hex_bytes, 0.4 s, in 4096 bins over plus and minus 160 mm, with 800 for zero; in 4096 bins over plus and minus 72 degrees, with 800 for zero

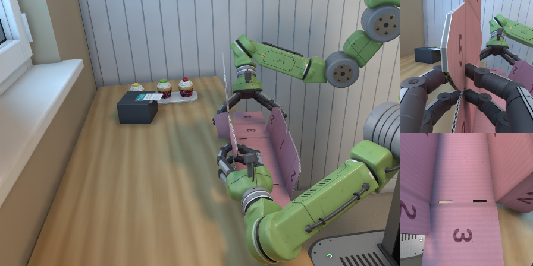R 121 488 982, -1 73 -68, -100 0 2, 126, tips 18 -101 127, 18 102 129, -18 102 129, -18 -102 129. L 54 427 710, -18 -10 98, 98 -4 18, 0, tips 19 3 144, 18 -10 145, -18 -8 145, -18 5 145. Base. Camera 1326, -3 46 89, 100 6 0

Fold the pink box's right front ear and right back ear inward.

76A85F7A9800800800000800800800800800800800800800800800800800800800800800800FFF80180881280080080080080A7F3800800800800800800
